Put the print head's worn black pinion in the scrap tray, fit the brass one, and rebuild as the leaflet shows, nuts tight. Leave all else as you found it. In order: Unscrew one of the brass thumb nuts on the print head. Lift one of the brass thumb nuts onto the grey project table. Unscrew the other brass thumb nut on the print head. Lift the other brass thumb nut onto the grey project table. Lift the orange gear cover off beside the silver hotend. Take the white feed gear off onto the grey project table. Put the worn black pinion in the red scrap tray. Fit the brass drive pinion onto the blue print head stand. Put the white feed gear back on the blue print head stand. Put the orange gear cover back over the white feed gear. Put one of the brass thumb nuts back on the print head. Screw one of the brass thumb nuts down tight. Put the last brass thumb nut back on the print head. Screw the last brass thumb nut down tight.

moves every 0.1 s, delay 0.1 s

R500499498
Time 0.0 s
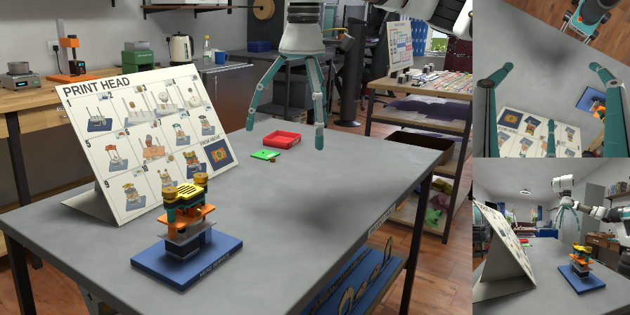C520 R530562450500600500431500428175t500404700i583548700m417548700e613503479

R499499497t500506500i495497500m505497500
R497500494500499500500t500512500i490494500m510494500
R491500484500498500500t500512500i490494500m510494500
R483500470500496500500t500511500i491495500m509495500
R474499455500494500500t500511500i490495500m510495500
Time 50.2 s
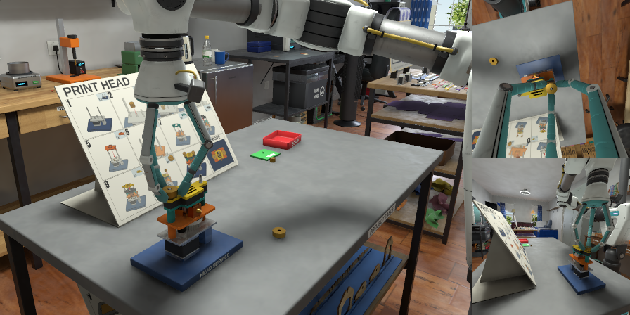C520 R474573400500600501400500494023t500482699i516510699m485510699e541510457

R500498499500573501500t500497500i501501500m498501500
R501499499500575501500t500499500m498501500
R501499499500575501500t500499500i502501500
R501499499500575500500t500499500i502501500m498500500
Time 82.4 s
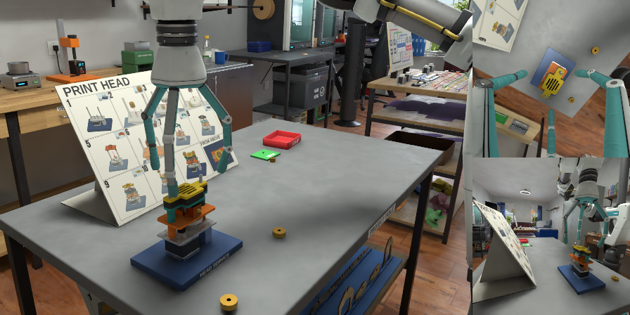C520 R478568408500600500580500441116t500436700i556532700m444532700e550491461

hold
Rt500512500i502502500m497501500
hold
Rt500512500
Rt500512500
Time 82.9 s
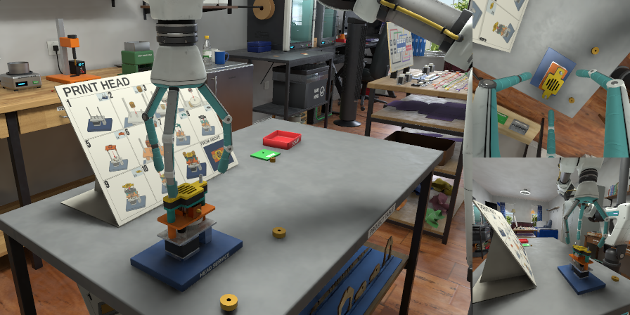C520 R478568408500600501581500441111t500448700i557534700m442533700e550491461

Rt500511500
Rt500510500
Rt500509500
Rt500508500
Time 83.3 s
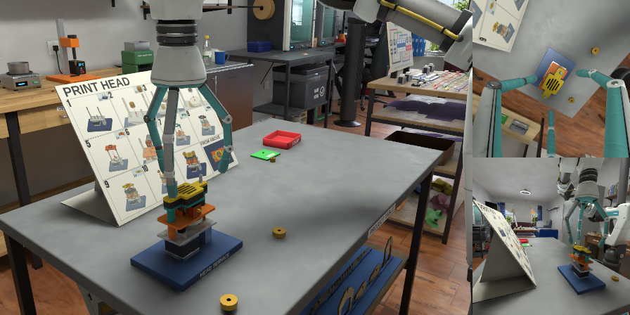C520 R478568408500600501581500441103t500460700i558534700m442533700e550491461

hold
hold
hold
R500502499
R500507499
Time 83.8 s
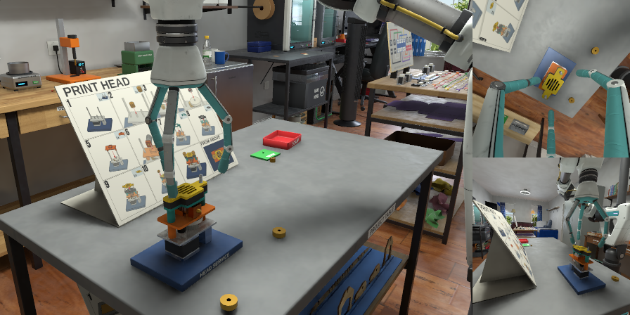C520 R478569408500600500581500441098t500467700i558534700m442533700e550491461

R501519499
R501530498
R501538498
R500539499500500501500
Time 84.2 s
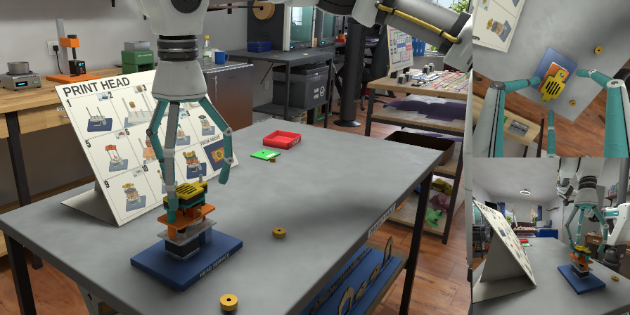C520 R478577408500600500581500441098t500467700i558534700m442533700e548495462

R500530499
R500520499
hold
hold
